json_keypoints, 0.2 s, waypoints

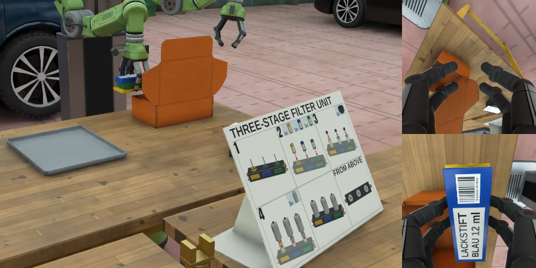R 447 -120 124, -1 -1 -100, -100 -3 1, 53, tips 18 -34 146, 18 34 146, -18 35 146, -18 -34 146. L 472 271 240, 13 -28 -95, 78 62 -8, 34, tips 19 25 146, 18 -25 146, -18 -25 146, -18 25 146. Base. Camera 2053 -1069 602, -75 58 -33, 60 80 3
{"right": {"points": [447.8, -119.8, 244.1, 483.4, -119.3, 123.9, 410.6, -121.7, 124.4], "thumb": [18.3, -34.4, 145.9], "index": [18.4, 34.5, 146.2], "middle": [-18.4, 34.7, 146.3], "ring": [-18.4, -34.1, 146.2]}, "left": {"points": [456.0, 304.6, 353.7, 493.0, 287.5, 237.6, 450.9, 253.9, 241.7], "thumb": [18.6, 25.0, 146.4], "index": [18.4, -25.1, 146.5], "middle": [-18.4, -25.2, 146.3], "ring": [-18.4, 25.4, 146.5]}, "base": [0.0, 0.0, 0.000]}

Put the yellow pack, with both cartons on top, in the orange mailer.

{"right": {"points": [462.0, -79.2, 244.0, 490.7, -78.3, 123.9, 432.6, -79.8, 124.1], "thumb": [18.4, -24.2, 144.1], "index": [18.4, 17.7, 142.7], "middle": [-18.4, 18.3, 142.9], "ring": [-18.4, -17.4, 142.7]}, "left": {"points": [494.5, 269.5, 379.2, 531.4, 245.9, 264.2, 484.2, 218.7, 267.6], "thumb": [18.6, 25.6, 146.7], "index": [18.4, -25.4, 146.6], "middle": [-18.4, -25.6, 146.3], "ring": [-18.4, 25.9, 146.3]}, "base": [0.0, 0.1, 0.000]}
